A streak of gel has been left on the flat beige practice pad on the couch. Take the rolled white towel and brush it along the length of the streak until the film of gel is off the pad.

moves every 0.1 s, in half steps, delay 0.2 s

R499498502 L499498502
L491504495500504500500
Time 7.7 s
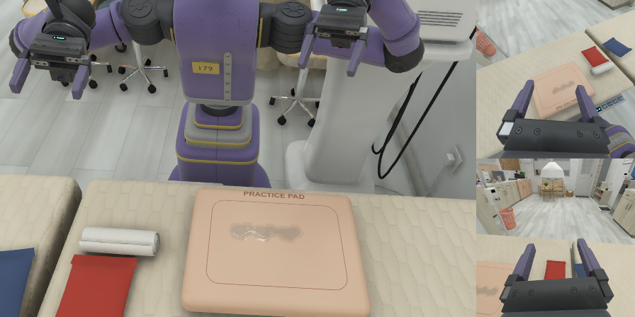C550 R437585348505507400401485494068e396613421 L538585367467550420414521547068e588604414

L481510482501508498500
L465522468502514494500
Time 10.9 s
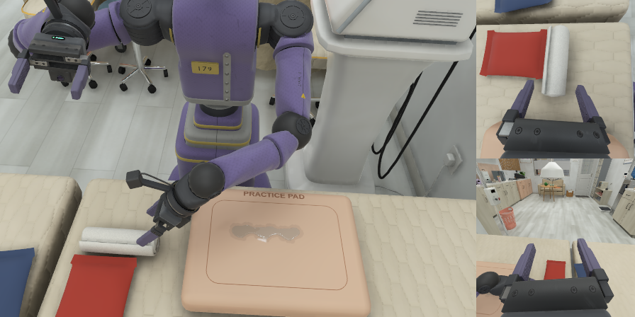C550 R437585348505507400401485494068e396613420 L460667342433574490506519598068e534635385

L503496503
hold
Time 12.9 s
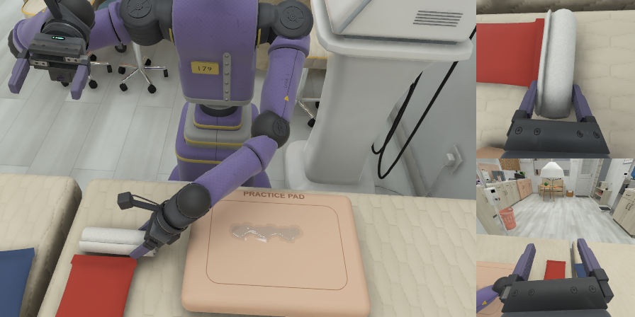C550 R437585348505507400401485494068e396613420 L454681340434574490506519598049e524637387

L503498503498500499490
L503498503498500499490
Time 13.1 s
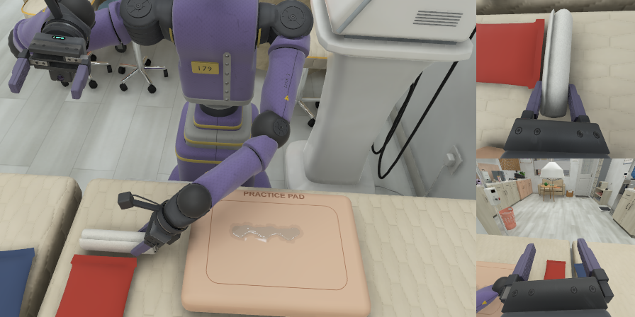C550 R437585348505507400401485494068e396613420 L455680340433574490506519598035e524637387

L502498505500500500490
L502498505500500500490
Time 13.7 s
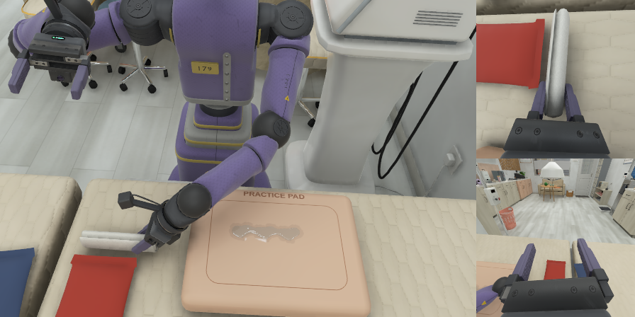C550 R437585348505507400401485494068e396613420 L455680340434574489506519598028e524637387

L505474504
L509452505500498500500
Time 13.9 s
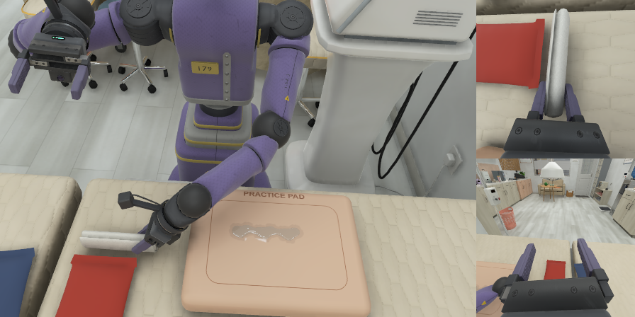C550 R437585348505507400401485494068e396613420 L455680340434574489506519598028e524637387

L509442504502486501500
L511442504503476503500
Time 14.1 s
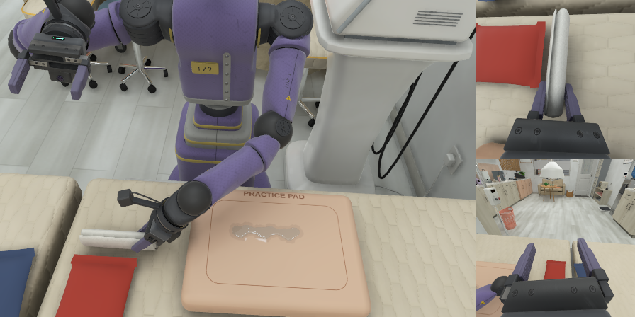C550 R437585348505507400401486494068e396613420 L455677340434574489505519598028e525637386

L516446504505470504500
L522452504505466504500
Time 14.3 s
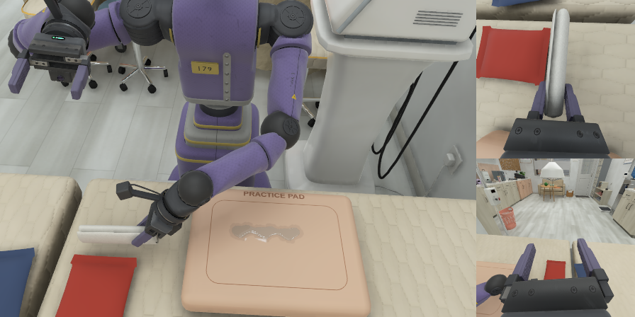C550 R437585348505507400401485494068e396613420 L456673340434574487501519598028e529635385

L528458504505466504500
L536466507505466504500
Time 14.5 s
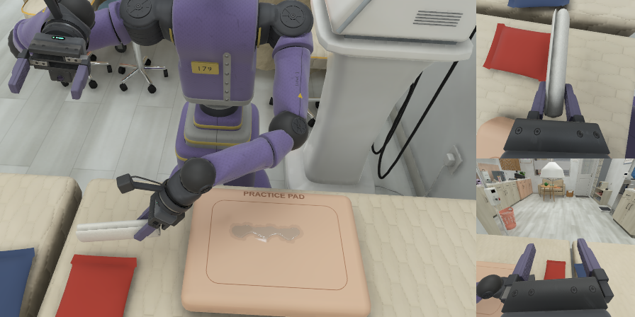C550 R437585348505507400401485494068e396613420 L458665340436574479486516598028e533635384

L541474509505466504500
L545482511505466504500
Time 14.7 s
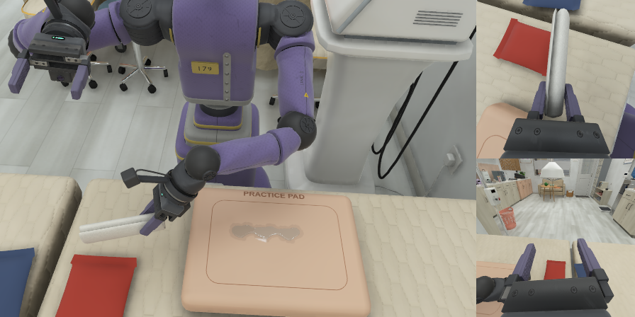C550 R437585348505507400401485494068e396613420 L461661341438573471473515595028e537634384

L549490512506466502500
L550496510506466502500
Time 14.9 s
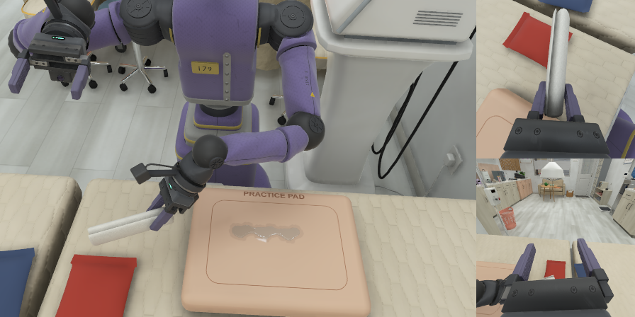C550 R437585348505507400401485494068e396613420 L466658342441573465461513591028e541635385

L550500510505466504500
L551502511505466504500
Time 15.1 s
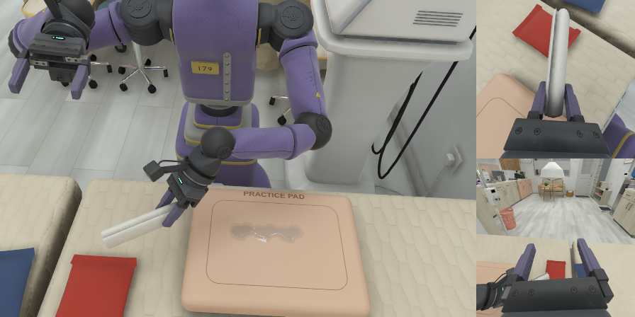C550 R437585348505507400401485494068e396613421 L470658342444573460452511587028e545636386

L553502512507466503500
L551504513507466503500
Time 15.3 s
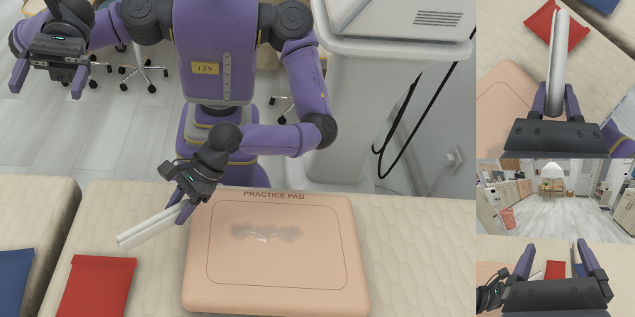C550 R437585348505507400401485494068e396613421 L477658344450573453438508578028e549637388

L551506513506466502500
L551506511506466502500
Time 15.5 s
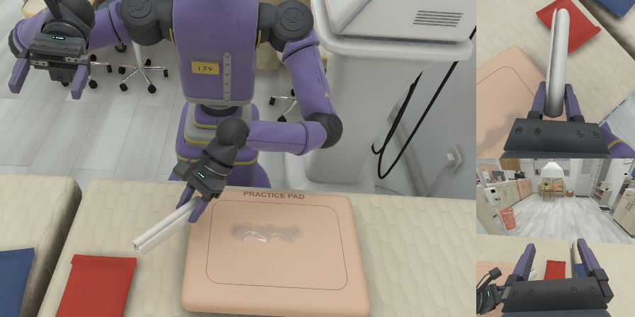C550 R437585348505507400401485494068e396613421 L482658345455573449428505569028e552638390

L551510511506466502500
L547514511506468502500
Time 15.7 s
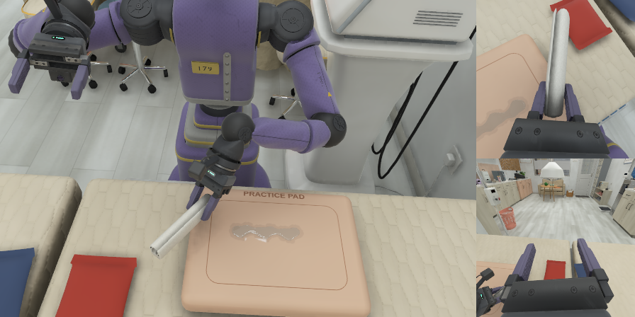C550 R437585348505507400401485494068e396613421 L488658346462574444420503560028e555640392

L541518511504476501500
L535522509503484499500
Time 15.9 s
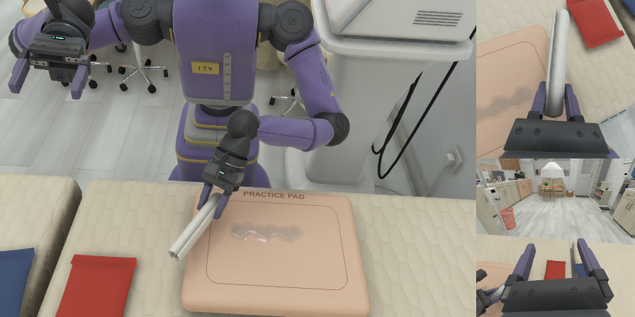C550 R437585348505507400401485494068e396613421 L493659347468574441413501549028e557641394

L529522509503492499500
L521518508
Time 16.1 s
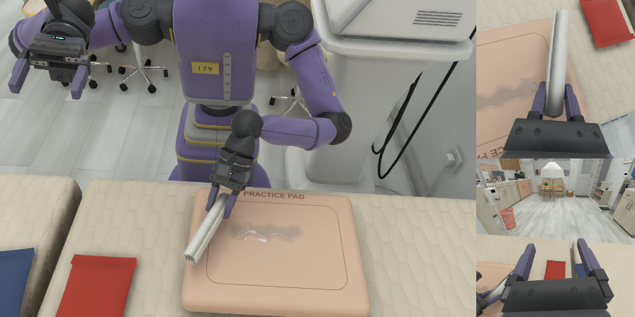C550 R437585348505507400401485494068e396613421 L497661348473575440409500542028e560642396

L511510504
hold
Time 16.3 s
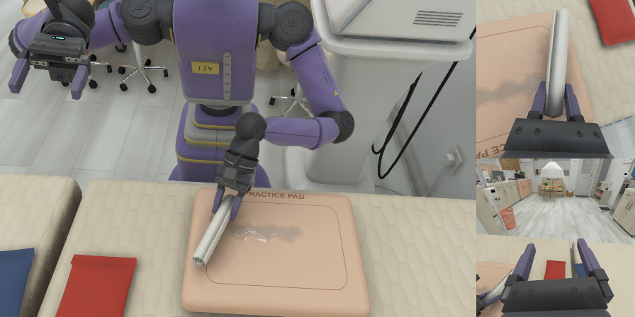C550 R437585348505507400401485494068e396613421 L500664348474576440408500540028e562643398

L501500503
hold
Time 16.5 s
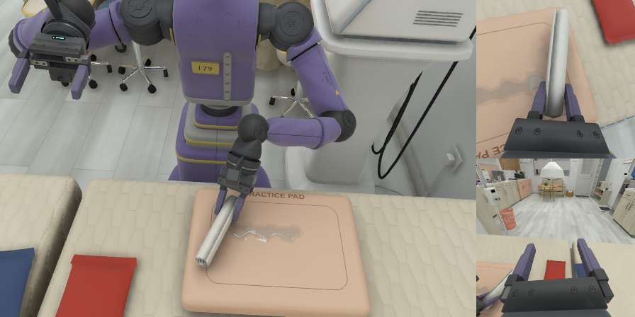C550 R437585348505507400401485494068e396613421 L501665349474576440408500540028e563643400

hold
hold
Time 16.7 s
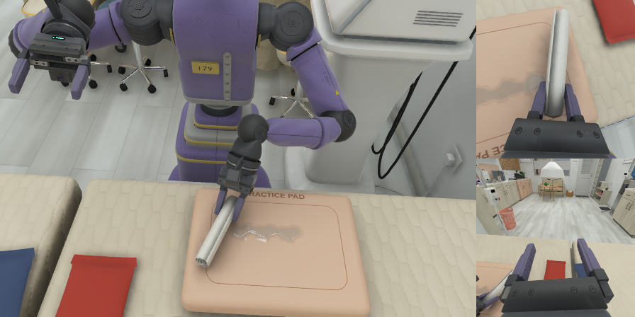C550 R437585348505507400401485494068e396613421 L501665349474576440408500540028e563643400

hold
hold
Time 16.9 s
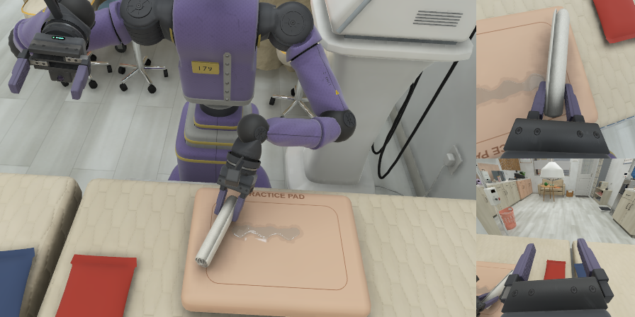C550 R437585348505507400401485494068e396613421 L501665349474576440408500540028e563643400

hold
L502502501
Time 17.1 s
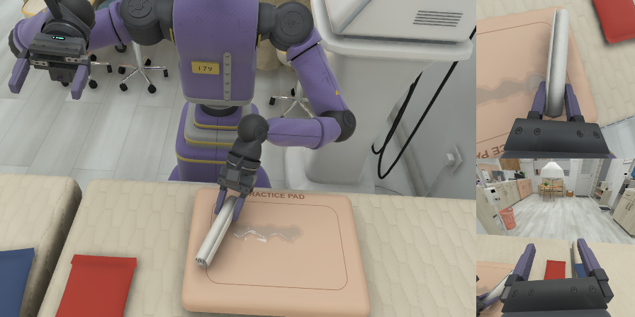C550 R437585348505507400401485494068e396613421 L501665349474576440408500540028e563643400

L506504500
L512506502
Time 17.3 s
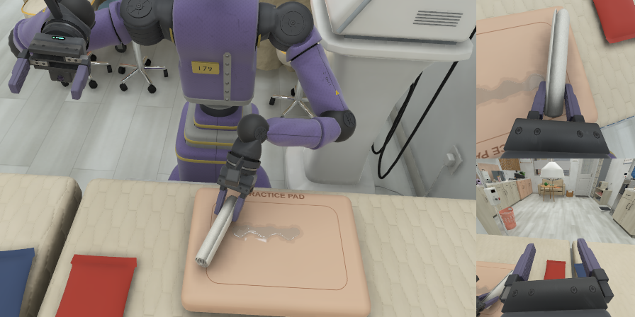C550 R437585348505507400401485494068e396613421 L501665349474576440408500540028e563643400

L516506502
L525508501
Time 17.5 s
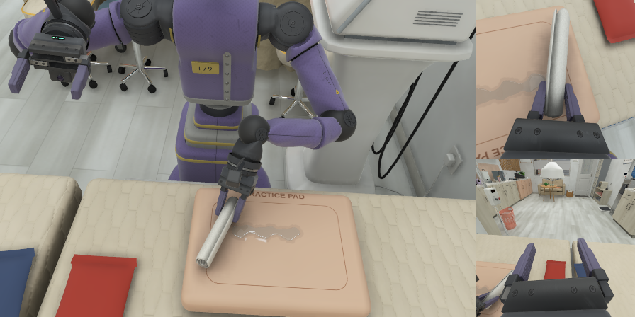C550 R437585348505507400401485494068e396613421 L502665348474575440408500540028e563643400

L534508500
L539506500
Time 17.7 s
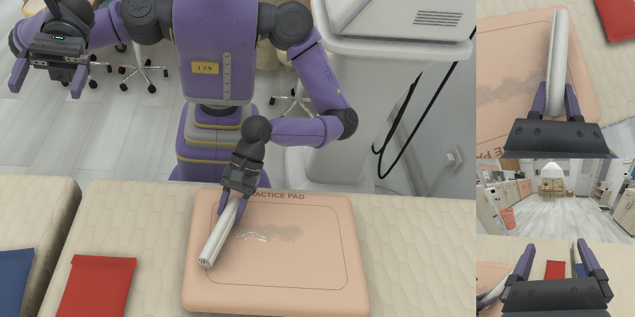C550 R437585348505507400401486494068e396613421 L502666349474575440408500540028e564643401

L539506500
R501498503 L536508501
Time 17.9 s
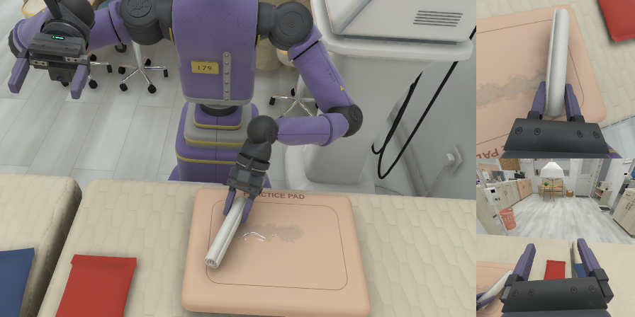C550 R437585348505507400401485494068e396613420 L506666349473575440408500540028e567642402

L536506501
L539506500
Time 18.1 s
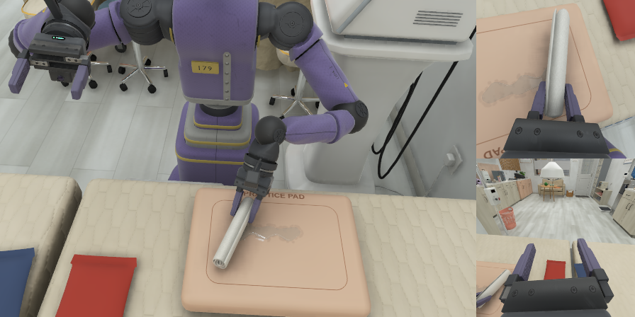C550 R437585348505507400401485494068e396613420 L510666348473575440408499540028e570641404

L539506500
L538506502
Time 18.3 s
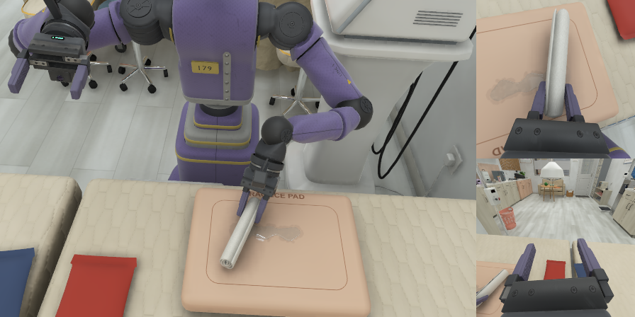C550 R437585348505507400401486494068e396613420 L514666348473575440408500540028e573640406

L538506502
L538506502
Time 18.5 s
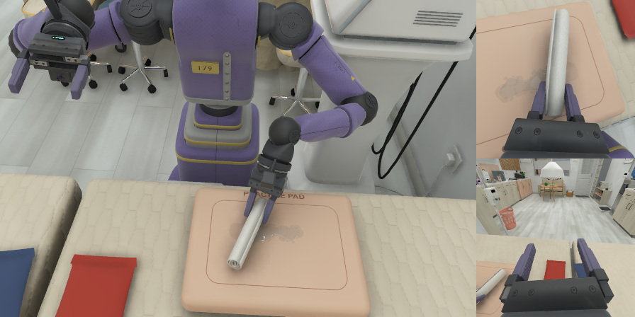C550 R437585348505507400401485494068e396613420 L517666348473575440408500540028e575638408

L536506501
L537506499
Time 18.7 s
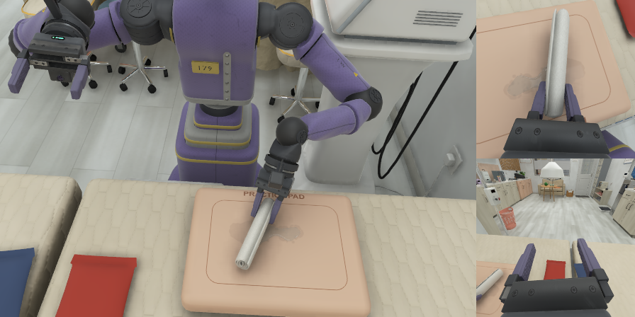C550 R437585348505507400401486494068e396613421 L521666348473575440408500540028e578636410

L539506500
L538506502
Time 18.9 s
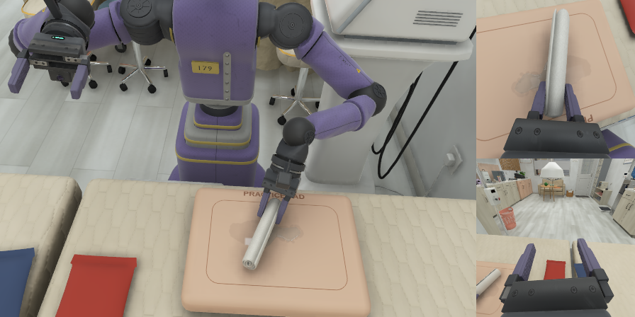C550 R437585348505507400401486494068e396613421 L524666348473575440408500540028e580635412

L538506502
L538506502
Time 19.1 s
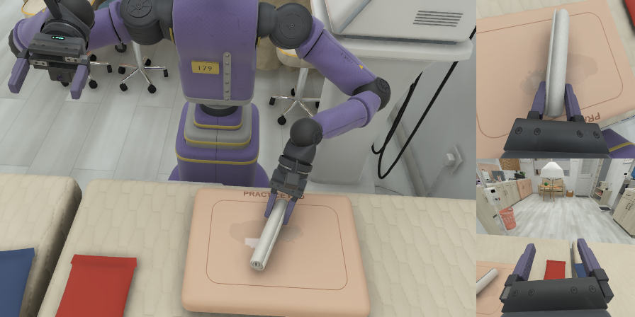C550 R437585348505507400401485494068e396613421 L528666348473575440408500540028e582633413

L539506500
L539506500
